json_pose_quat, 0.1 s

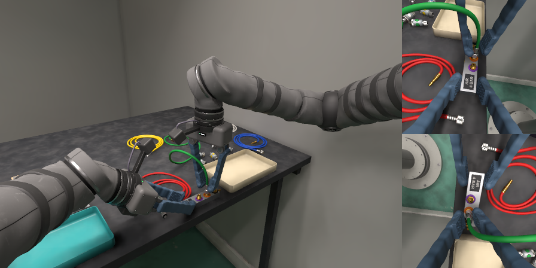R 469 -264 51, 0 -1 -100, 100 -9 0, 14. L 499 -201 23, -30 -75 -59, -93 38 0, 27. Camera 234 183 396, 46 -80 -39, -86 -50 1
{"right": {"position": [0.469, -0.264, 0.051], "rotation": [0.003, 0.737, 0.676, -0.003], "gripper": 0.014}, "left": {"position": [0.499, -0.201, 0.023], "rotation": [0.376, 0.496, -0.740, 0.254], "gripper": 0.027}}

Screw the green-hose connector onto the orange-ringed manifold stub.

{"right": {"rotation": [0.002, 0.801, 0.599, -0.003], "gripper": 0.000}, "left": {"position": [0.499, -0.201, 0.024], "gripper": 0.000}}
